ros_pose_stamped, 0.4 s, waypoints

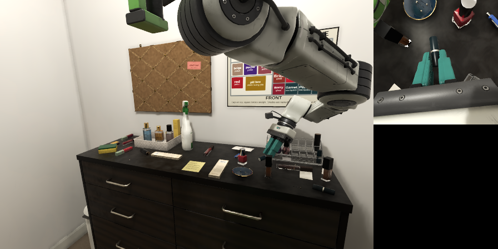R 826 -67 60, -37 42 -83, 74 67 1, 16. Base. Camera 16 -87 361, 88 43 -22, 43 -90 -5
pose: {position: {x: 0.8257, y: -0.0669, z: 0.0600}, orientation: {x: -0.387, y: -0.875, z: -0.121, w: 0.264}}
gripper: {position: 0.0157}
base: {forward: 0.0000, left: 0.0000, turn_left: 0.000}

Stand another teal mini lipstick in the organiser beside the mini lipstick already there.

pose: {position: {x: 0.8494, y: -0.1168, z: 0.1102}, orientation: {x: -0.243, y: -0.970, z: -0.005, w: 0.005}}
gripper: {position: 0.0091}
